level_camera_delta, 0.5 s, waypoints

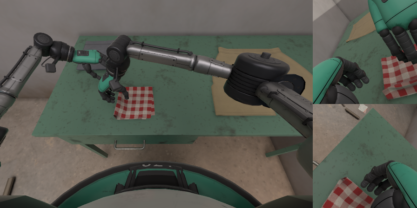R -148 452 300, 25 97 1, -97 25 -4, 45, tips 15 17 124, 21 76 125, 4 77 125, -13 77 122, -28 79 109. L -229 451 426, 26 96 3, -93 26 -25, 45, tips 15 -17 124, 21 -77 125, 4 -77 125, -12 -77 122, -28 -79 109. Base. Head 0 56. Camera 1370, 0 86 52, 100 0 0

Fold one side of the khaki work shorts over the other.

R581490516499498512501t500500500i500500500m500500500r500500500l500500500 L497491520497488512500t500500500i500500500m500500500r500500500l500500500 B500500500 E499499
